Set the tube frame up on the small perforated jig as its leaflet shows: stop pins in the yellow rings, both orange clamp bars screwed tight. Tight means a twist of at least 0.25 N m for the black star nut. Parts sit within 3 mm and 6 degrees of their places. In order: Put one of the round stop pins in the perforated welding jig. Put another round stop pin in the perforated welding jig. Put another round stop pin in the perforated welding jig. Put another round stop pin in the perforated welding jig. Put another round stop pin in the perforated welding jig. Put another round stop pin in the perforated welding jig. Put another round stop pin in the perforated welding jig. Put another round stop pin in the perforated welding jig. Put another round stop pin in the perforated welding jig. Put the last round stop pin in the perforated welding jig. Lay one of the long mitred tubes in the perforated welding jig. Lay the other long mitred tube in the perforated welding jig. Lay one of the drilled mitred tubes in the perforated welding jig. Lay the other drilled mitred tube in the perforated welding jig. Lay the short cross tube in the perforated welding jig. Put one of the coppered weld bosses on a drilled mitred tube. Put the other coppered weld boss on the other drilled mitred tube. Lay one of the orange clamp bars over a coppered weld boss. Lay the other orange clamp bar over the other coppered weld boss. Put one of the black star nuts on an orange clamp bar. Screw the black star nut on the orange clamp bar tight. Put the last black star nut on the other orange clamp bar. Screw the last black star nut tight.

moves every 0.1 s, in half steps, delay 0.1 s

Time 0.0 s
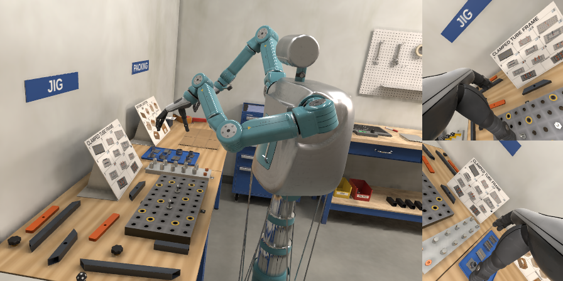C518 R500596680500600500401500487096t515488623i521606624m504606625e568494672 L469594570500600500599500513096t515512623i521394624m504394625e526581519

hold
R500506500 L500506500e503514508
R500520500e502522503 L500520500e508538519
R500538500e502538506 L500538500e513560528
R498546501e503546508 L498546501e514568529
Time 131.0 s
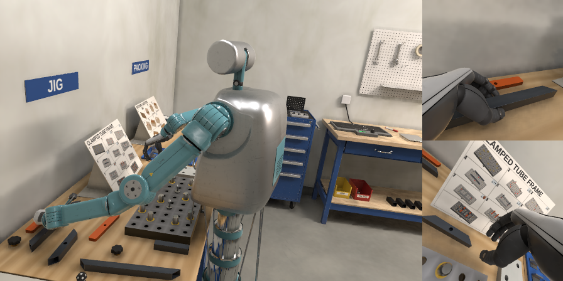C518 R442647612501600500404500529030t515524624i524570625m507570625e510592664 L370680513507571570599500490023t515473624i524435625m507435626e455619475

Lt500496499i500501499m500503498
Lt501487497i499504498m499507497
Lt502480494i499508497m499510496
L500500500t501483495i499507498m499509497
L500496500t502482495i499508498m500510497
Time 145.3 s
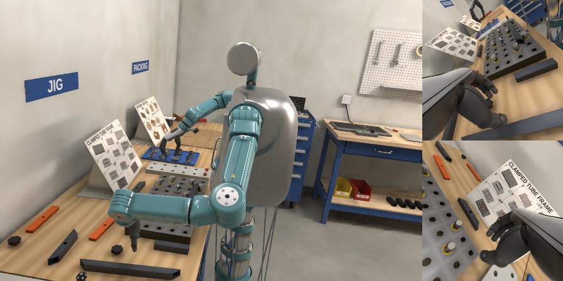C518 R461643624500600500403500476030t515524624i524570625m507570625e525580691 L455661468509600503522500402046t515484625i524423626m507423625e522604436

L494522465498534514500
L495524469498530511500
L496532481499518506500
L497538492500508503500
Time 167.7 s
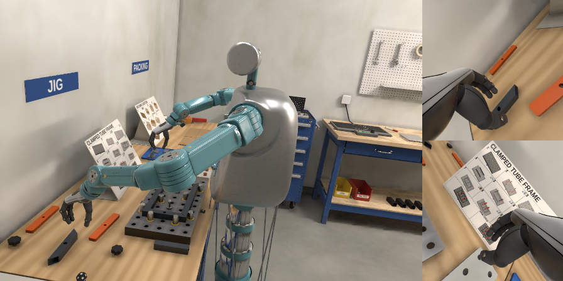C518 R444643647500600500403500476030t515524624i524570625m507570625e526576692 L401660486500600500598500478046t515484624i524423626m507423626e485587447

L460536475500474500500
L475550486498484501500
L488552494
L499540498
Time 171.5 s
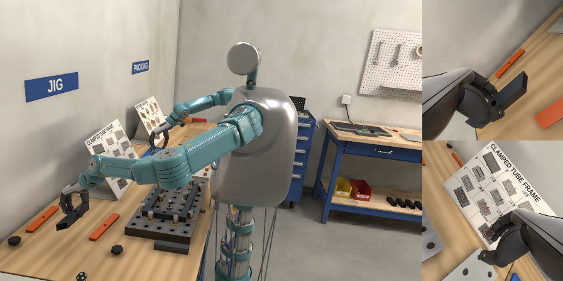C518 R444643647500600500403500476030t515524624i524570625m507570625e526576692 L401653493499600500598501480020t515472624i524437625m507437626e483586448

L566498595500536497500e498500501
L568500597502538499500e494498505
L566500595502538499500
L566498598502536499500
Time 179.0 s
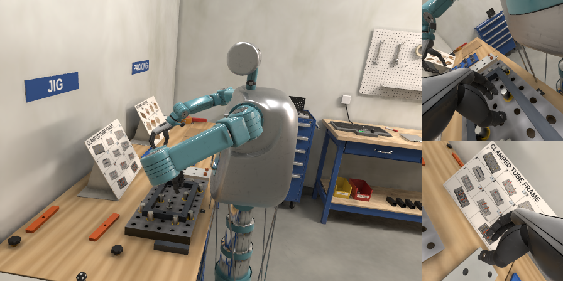C518 R444643647500600500403500476030t515524624i524570625m507570625e526576692 L480656561521598504488507401038t515479624i524427626m506427626e472593466

L501508388503502483500
L501508386503502483500e556482430
L499508387501500484500e554478438
L501506388501500484500e553480447
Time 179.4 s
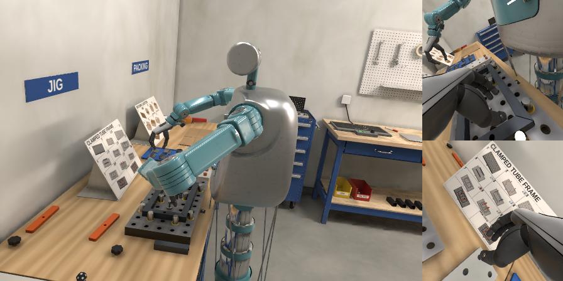C518 R444643647500600500403500476030t515524624i524570625m507570625e526576692 L480658533534594507489511401038t515479624i524427626m506427626e485590449

L501506388503502483500e549482455
L501508388504502485500e543482464
L501510388504502485500
L501510393501502484500
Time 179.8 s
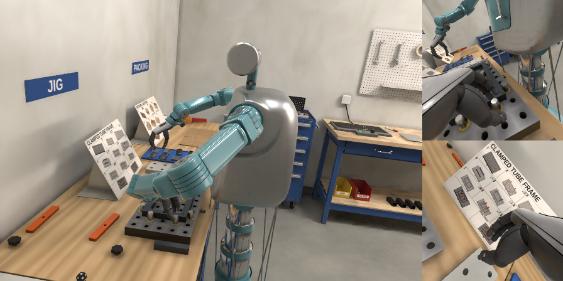C518 R444643647500600500403500476030t515524624i524570625m507570625e526576692 L481659510544589509490515402038t515479624i524427626m506427626e496586438

L501522410501502487500
R500500500 L500542438501502492500
L500554466
L501552487499502498500
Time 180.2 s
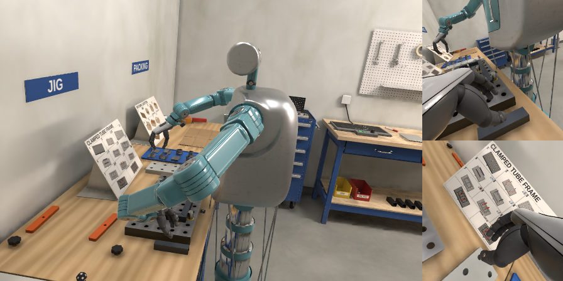C518 R444643647500600500403500476030t515524624i524570625m507570625e526576692 L482665493551585511490518402038t515479624i524427626m506427626e500586436

L502538499
L500518503
hold
hold
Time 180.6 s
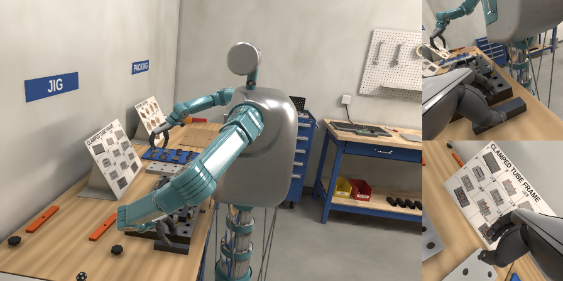C518 R444643647500600500403500476030t515524624i524570625m507570625e526576692 L482671492551585510490518402038t515479624i524427626m506427626e498591439

hold
L500510500t500498500i500502500m500502500
L500522500
L500530500
L499532498
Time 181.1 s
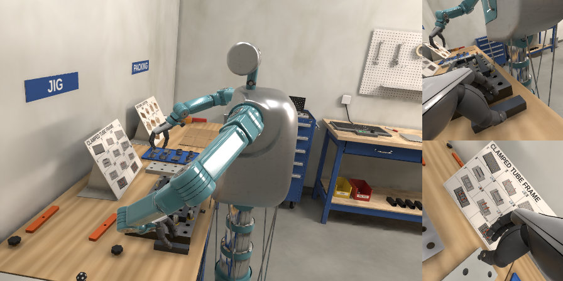C518 R444643647500600500403500476030t515524624i524570625m507570625e526576692 L482674492551585510490517402035t515478624i524428626m506428626e498592440

L500528500
L500520500e490506510
L500512500
hold
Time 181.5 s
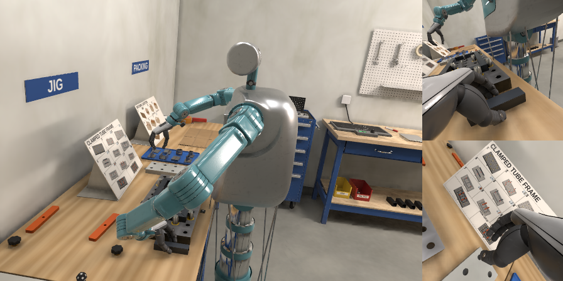C518 R444643647500600500403500476030t515524624i524570625m507570625e526576692 L482679492551585510490518402033t516478624i524429626m506430625e496595442

Lm500498500
L501500502
Lt500497500i500504500m500502500
Lt500495500i500506500m500504500
Lt500495500i500506500m500505500
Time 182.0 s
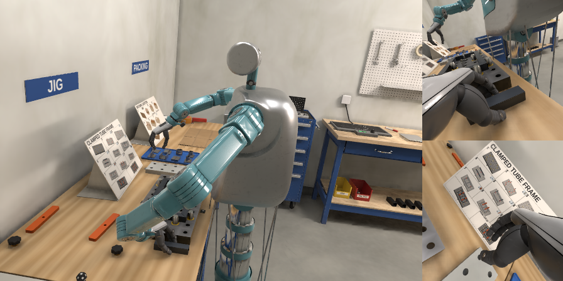C518 R444643647500600500403500476030t515524624i524570625m507570625e526576692 L482680492551585510490518402032t516477624i524429626m506431625e496595442

Lt500495500i500501500m500505500
Lt499495500m500505500
Lt500498499i500504499m500501499
Lt500491497i499508498m500504498
Lt501485495i499510497m499507496
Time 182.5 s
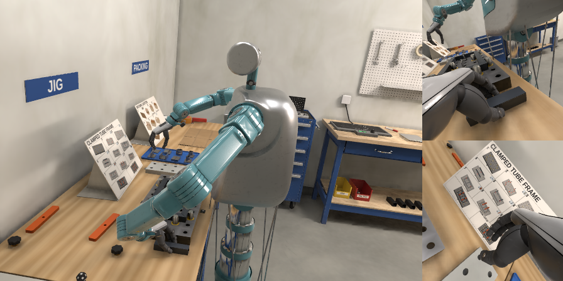C518 R444643647500600500403500476030t515524624i524570625m507570625e526576692 L482680492551585510490518402023t515472625i524433626m507435626e496595442

L500496500t502482495i499509498m499508497
L500470500
L498440501
L498416504i498509497
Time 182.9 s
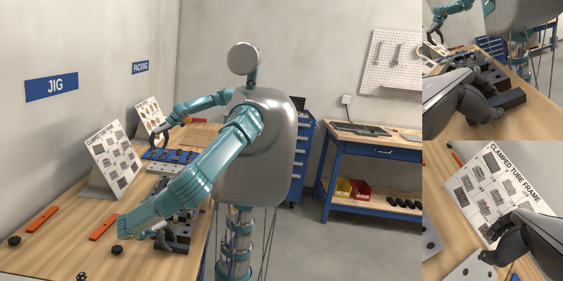C518 R444643647500600500403500476030t515524624i524570625m507570625e526576692 L482679492551585510490517402020t515471624i524435625m506436624e496594441

L500406510
L497422534
L493446562
L490470591
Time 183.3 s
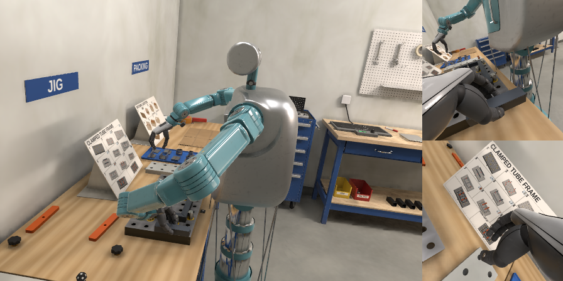C518 R444643647500600500403500476030t515524624i524570625m507570625e526576692 L481660495551586509489517402020t515471624i523436625m506436625e500585436

L487484608e451518535
L488492613e444522545
L486492614e444524553
L489492614e446524559
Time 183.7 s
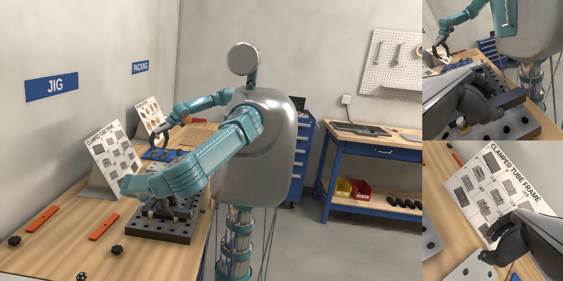C518 R444643647500600500403500476030t515524624i524570625m507570625e526576692 L479656517551585509489517402020t515471624i523436625m506436625e491588443

L489490614e445522564
L488492613500500500500e447522570
L486492614e449520576
L487492611e452516584
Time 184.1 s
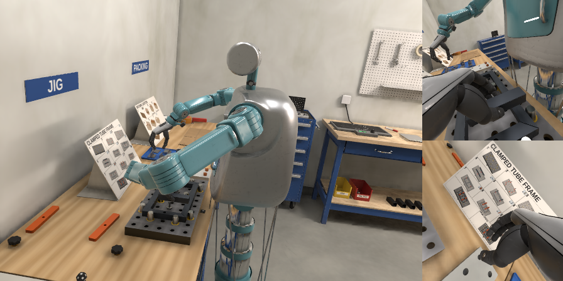C518 R444643647500600500403500476030t515524624i524570625m507570625e526576692 L477654538552585509489517402020t515471624i523436625m506436625e479593456

L489494604e461512580
L491510586e474516573
L493528562e486522559
L496540532e498526538
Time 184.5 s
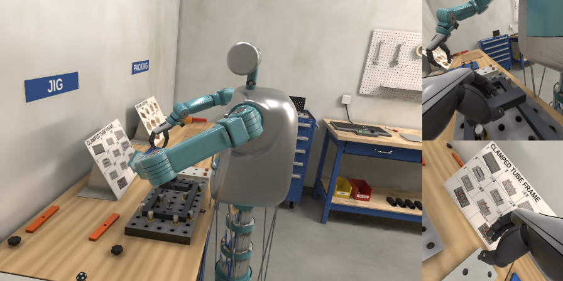C518 R444643647500600500403500476030t515524624i524570625m507570625e526576692 L474654563552585509489517402020t515471624i523436625m506436625e471597474

L498542511e506524518
L500528500e505514506
hold
hold
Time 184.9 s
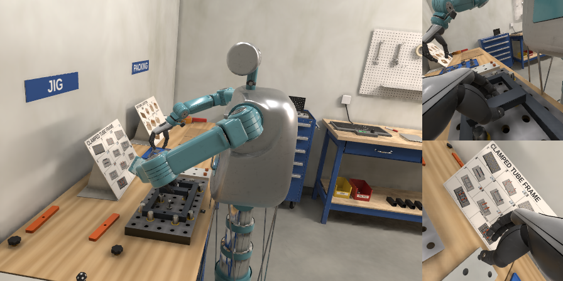C518 R444643647500600500403500476030t515524624i524570625m507570625e526576692 L473662567552585509489517402020t515471624i523436625m506436625e471601479

hold
L501498502493502500500
L501496504486502501500
L500496507484502502500
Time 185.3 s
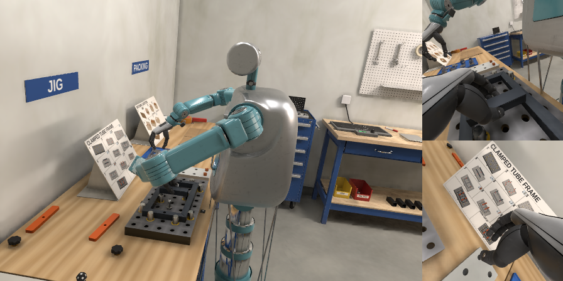C518 R444643647500600500403500476030t515524624i524570625m507570625e526576692 L474662567552585506488514402020t515471624i523436625m506436625e470601480

L501496504485500503500
L500498503491500501500
Lt501483494i499508498
hold
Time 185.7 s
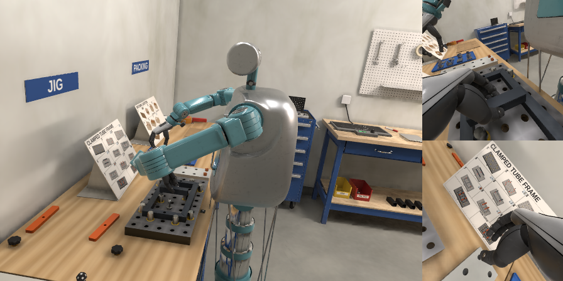C518 R444643647500600500403500476030t515524624i524570625m507570625e526576692 L473662568551586498488505401020t515471624i523436625m506436625e468597483

hold
L502500499499500496500
L502506499499500488500
L500510500498500487500
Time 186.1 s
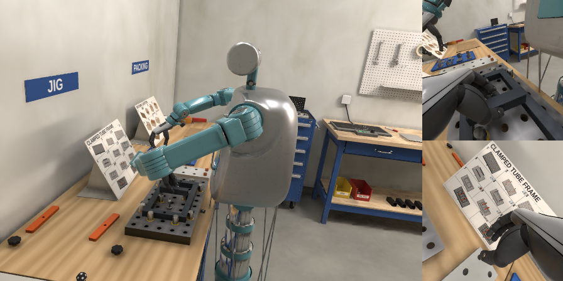C518 R444643647500600500403500476030t515524624i524570625m507570625e526576692 L474662568553585498488505401020t515471624i523435625m506436625e468598483

L498510501
L500510500
L497510500
L496506501
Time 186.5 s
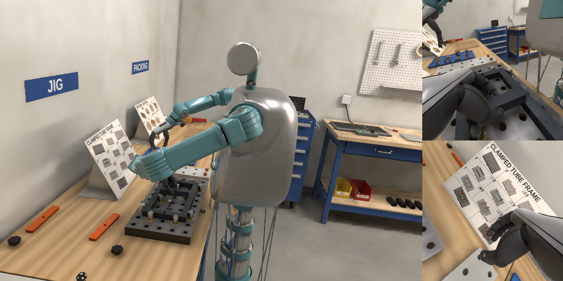C518 R444643647500600500403500476030t515524624i524570625m507570625e526576692 L474664568557582497488505401020t515471624i523435625m506436625e469600485

L496504501500500503500
L500506500501500509500
L502508499502500513500
L502508499
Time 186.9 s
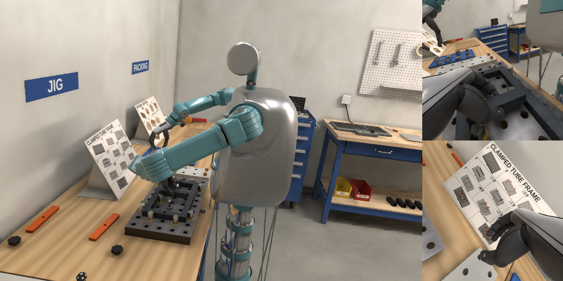C518 R444643647500600500403500476030t515524624i524570625m507570625e526576692 L473666568553585498488505401020t515471624i523435625m506436625e469601486

L501510502
L501512502
L500510500
L502510499
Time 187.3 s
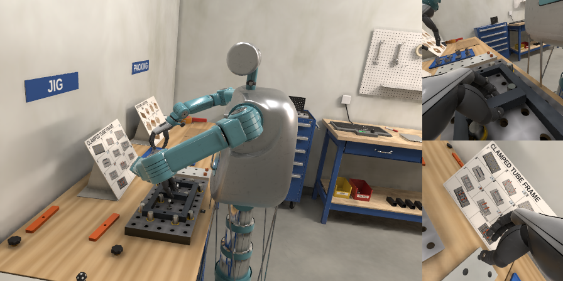C518 R444643647500600500403500476030t515524624i524570625m507570625e526576692 L474668568551586498488505401020t515471624i523435625m506436625e469601485

L502510499
L500510500
L498506501
L500502500
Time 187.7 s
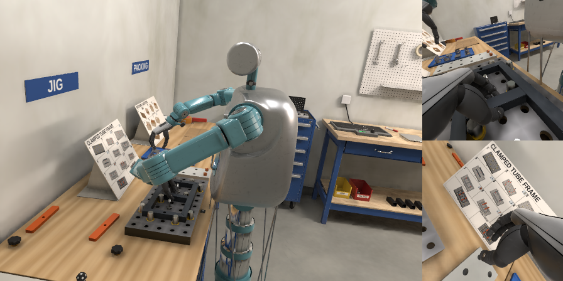C518 R444643647500600500403500476030t515524624i524570625m507570625e526576692 L474670568551586498488505401020t515471624i523435625m506436625e470603486

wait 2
L500502500t501486496i499508498
Lt500494499i500503499m500503499
Lt500501500i500499500m500499500
Li500498500
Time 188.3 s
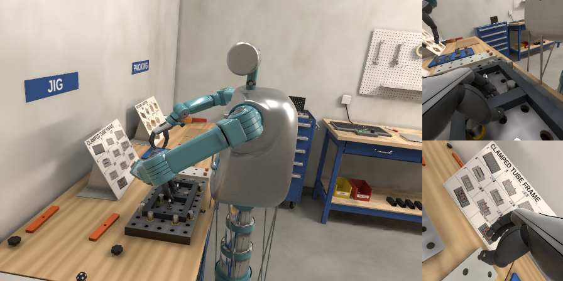C518 R444643647500600500403500476030t515524624i524570625m507570625e526576692 L474671568551586498488505401020t515471624i524436625m506436625e470603486

Lt500501499i500498500m500498500
Lt500501500i500497500m500498500
Lt500504500i500495500m500495500
Lt500507500i500493500m500493500
Lt500506500
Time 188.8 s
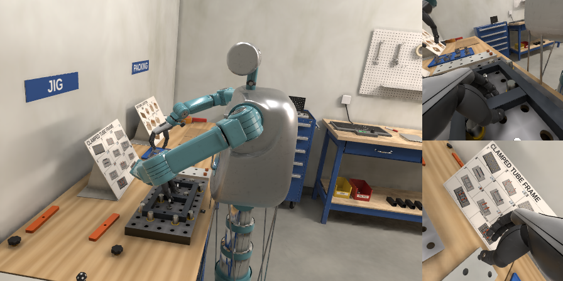C518 R444643647500600500403500476030t515524624i524570625m507570625e526576692 L474671568551586498488505401026t515474624i524432625m506433625e470603486

hold
L500498500
L500478500m501499500e491482494
L499454498
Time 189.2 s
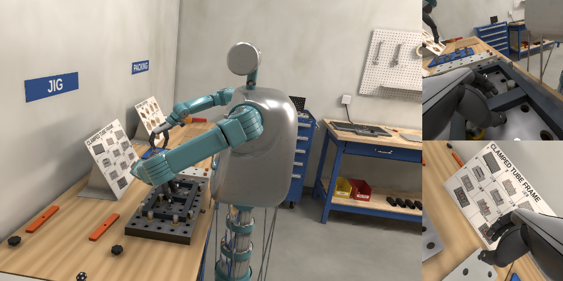C518 R444643647500600500403500476030t515524624i524570625m507570625e526576692 L474671568551586498488505401038t515480624i524426625m506427625e470603486

L495440486501498504500
L491440467500496507500
L484450440499492513500
L477460418499488516500e518452408
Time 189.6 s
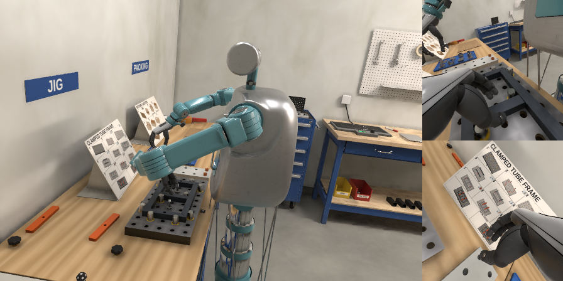C518 R444643647500600500403500476030t515524624i524570625m507570625e526576692 L473660565548588499489505401039t515480624i524426625m507426625e468596479

L475466407500486517500e528450403
L475468404498486518500
L477470413497488517500
L479472424499490516500
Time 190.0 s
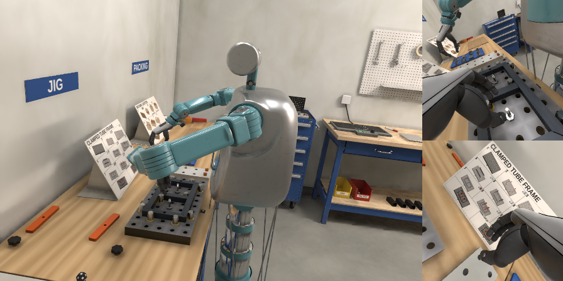C518 R444643647500600500403500476030t515524624i524570625m507570625e526576692 L467652546536593503499504400039t515480624i524426625m507426625e474586459

L484478440498492511500
L487484455499494508500
L491492474499496506500
hold
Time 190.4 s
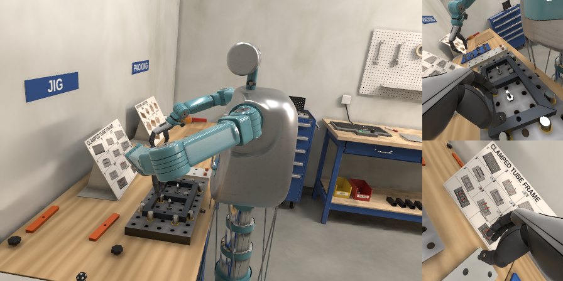C518 R444643647500600500403500476030t515524624i524570625m507570625e526576692 L463648533528596504505503400039t515480624i524426625m507426625e482580447

L499500498
hold
hold
B499502495
B499506486
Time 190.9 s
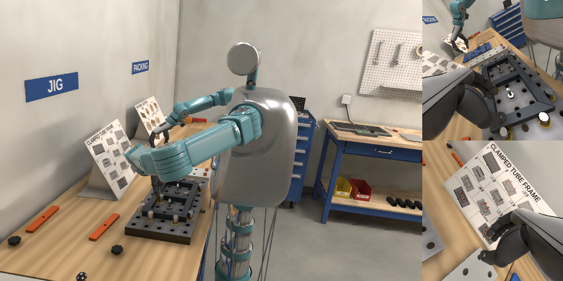C518 R444643647500600500403500476030t515524624i524570625m507570625e526576692 L463647531526597504506503400039t515480624i524426625m507426625e483580446

B499510475
B498515464
B498520454
B498524445
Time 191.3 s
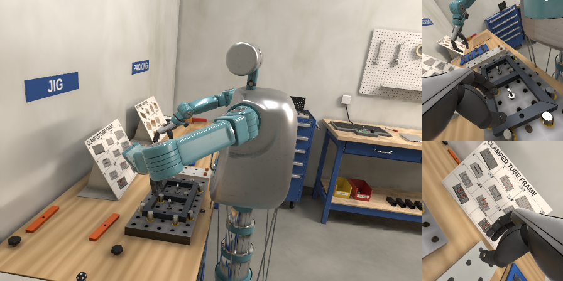C518 R450643650500600500401500483030t515524624i524570625m507570625e536576689 L461647533526596502499503400039t515480624i524426625m507426625e475580447

B497526437
B497528431
B497531427
B497532424
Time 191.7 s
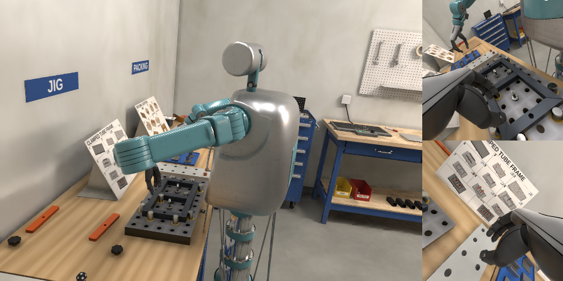C518 R469643655500600500400500502030t515524624i524570625m507570625e560576678 L457647539526596497480503402039t515480624i524426625m507426625e455580452

B498533423
B498532423
B498531425
B497529430
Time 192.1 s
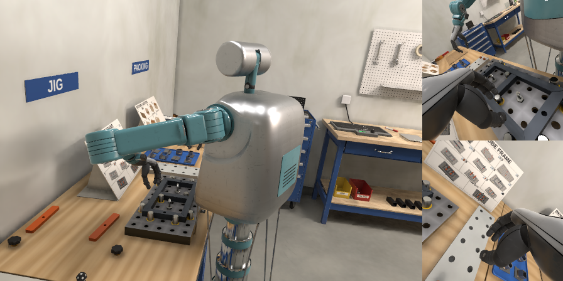C518 R492643657500600500403500525030t515524624i524570625m507570625e586576658 L454647547525596491458503410039t515480624i524426625m507426625e431580463

B497527436
B498524443
B498520451
B498516461
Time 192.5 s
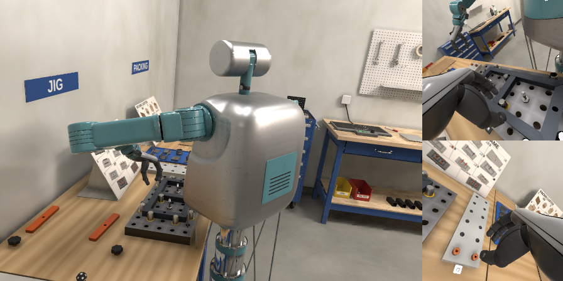C518 R512643655500600500410500544030t515524624i524570625m507570625e604576637 L453647554523596486440503420039t515480624i524426625m507426625e414580477

B498512472
B499507483
hold
hold
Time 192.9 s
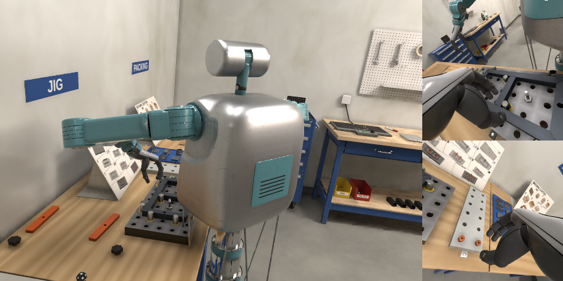C518 R521643652500600500415500552030t515524624i524570625m507570625e611576626 L453647558521596485433503426039t515480624i524426625m507426625e407580484

hold
hold
hold
hold
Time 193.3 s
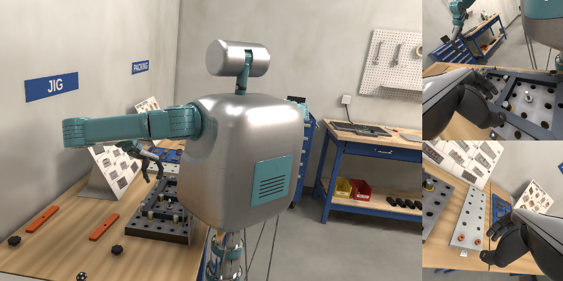C518 R521643653500600500415500552030t515524624i524570625m507570625e611576626 L453647558521596484433503426039t515480624i524426625m507426625e407580484

hold
R488520497500502500500
R474540492500504500500
R460558489500508500500
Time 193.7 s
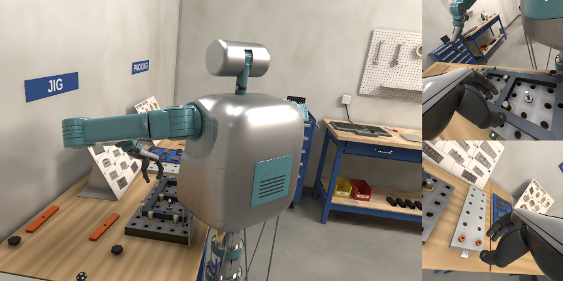C518 R520646652500600500415500553030t515524624i524570625m507570625e610577626 L453647558521597485433503426039t515480624i524426625m507426625e407580484

R455568488500510500500
R453574487500508500500
R457576489500508500500
R471572494
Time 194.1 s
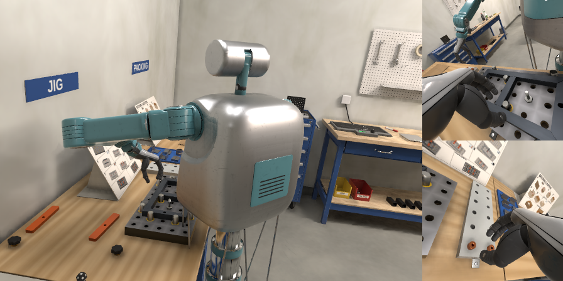C518 R510660650500600500418500558030t515524624i524570625m507570625e600586629 L453647558521597484433503426039t515480624i524426625m507426625e407580484

R488566497
R499554498
R500540500
R500522500e492506499
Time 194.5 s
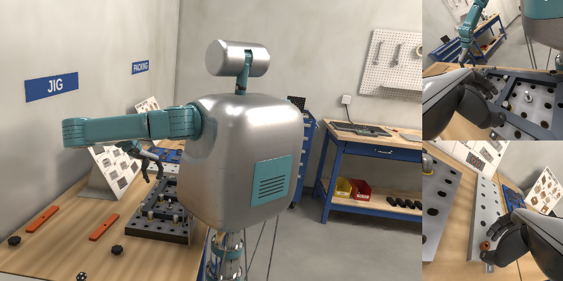C518 R508673649500600499419501559030t515524624i524570625m507570625e594594628 L453647558521597484433503426039t515480624i524426625m507426625e407580484

hold
hold
hold
Rt500504500i500496500m499495500
hold
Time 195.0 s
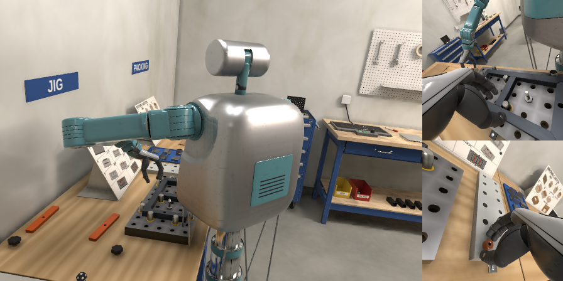C518 R508675649500600500419500559030t515524624i524570625m507570625e593595627 L453647558521596484433503426039t515480624i524426625m507426625e407580484

Rt500504500i500496500m500495500
Rt500503500i500496500m500495500
Rt500503500i500496500m500495500
Rt500503500i500496500m500495500
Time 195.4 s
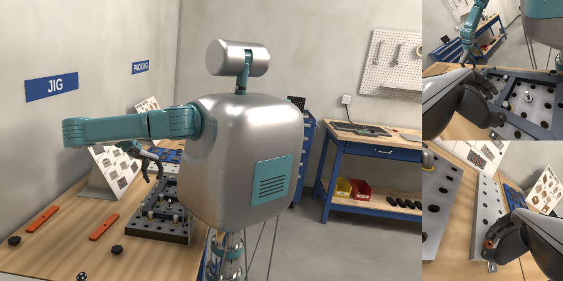C518 R508675649500600500419500559019t515529624i524564625m506562625e593595628 L453647558521596484433503426039t515480624i524426625m507426625e407580484

Rt500503500i500495500m500495500
Rt500503500i500495500m500497500
Rt500499500i500495500m500500499
Rt500503500i499499500m500498499
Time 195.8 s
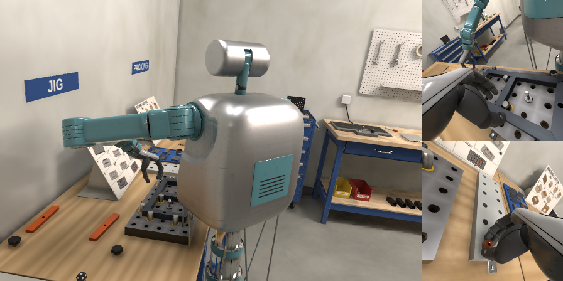C518 R508675649500600500419500559013t516531624i524559626m506559626e593595628 L453647558521596485433503426039t515480624i524426625m507426625e407580484

Rt500507498i499499499m500496498
Rt500509498i499499499
R499488498t500507498i499498499
R496464495t500507498i499496499m500495498
